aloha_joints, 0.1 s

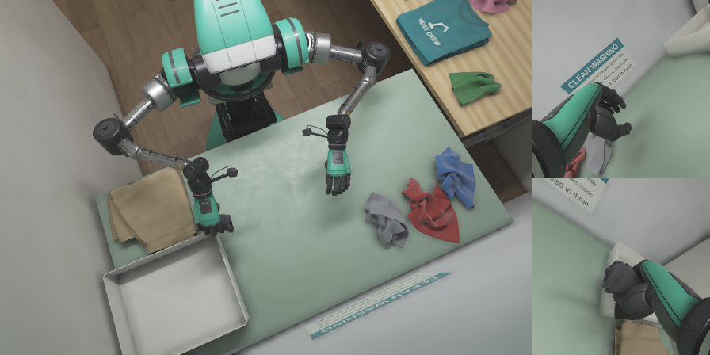R joints 115 61 -84 113 58 -76 62, 611 -223 165, 20 -2 -98, 97 -12 20, 6, tips 20 41 122, 19 64 126, 4 60 125, -13 56 122, -28 57 110. L joints 84 70 -62 124 45 -48 48, 600 176 142, 46 -16 -88, -83 27 -48, 30, tips 15 -24 124, 21 -69 125, 4 -69 125, -12 -69 122, -28 -72 109. Torso joints 135. Base. Camera 812 -97 1206, -28 7 -96, 30 95 -2
[1.471, 1.225, -1.082, 2.171, 0.784, -0.830, 0.843, 0.31, 0.015, -0.024, 0.124, 0.021, -0.069, 0.125, 0.004, -0.069, 0.125, -0.012, -0.069, 0.122, -0.028, -0.072, 0.109, 2.016, 1.060, -1.474, 1.969, 1.012, -1.328, 1.074, 0.06, 0.020, 0.041, 0.122, 0.019, 0.064, 0.126, 0.004, 0.060, 0.125, -0.013, 0.056, 0.122, -0.028, 0.057, 0.110, 0.135, 0.000, 0.000, 0.000]

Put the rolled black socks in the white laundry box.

[1.471, 1.226, -1.082, 2.171, 0.784, -0.829, 0.843, 0.32, 0.015, -0.024, 0.124, 0.021, -0.069, 0.125, 0.004, -0.069, 0.125, -0.012, -0.069, 0.122, -0.028, -0.072, 0.109, 2.016, 1.060, -1.474, 1.969, 1.011, -1.329, 1.074, 0.00, 0.019, 0.068, 0.108, 0.020, 0.042, 0.118, 0.004, 0.050, 0.121, -0.013, 0.055, 0.122, -0.028, 0.057, 0.110, 0.135, 0.001, -0.004, -0.002]
